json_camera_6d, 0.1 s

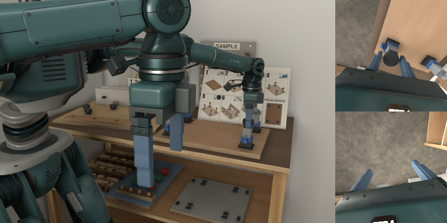R -7 70 429, 0 96 29, 36 -27 89, 110. L 301 39 1072, 0 96 29, 26 -28 93, 48. Base. Camera 462, 0 -96 -29
{"right": {"position": [-0.007, 0.070, 0.429], "rotation": [-0.932, -0.100, 0.347, 0.361, -0.267, 0.893], "gripper": 0.110}, "left": {"position": [0.301, 0.039, 1.072], "rotation": [-0.966, -0.075, 0.247, 0.258, -0.277, 0.926], "gripper": 0.048}, "base": [0.000, 0.000, 0.000]}

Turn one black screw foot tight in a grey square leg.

{"right": {"position": [-0.007, 0.070, 0.429], "rotation": [-0.932, -0.100, 0.347, 0.362, -0.267, 0.893], "gripper": 0.110}, "left": {"position": [0.300, 0.039, 1.072], "rotation": [-0.961, -0.080, 0.266, 0.278, -0.275, 0.920], "gripper": 0.048}, "base": [0.000, 0.000, 0.000]}
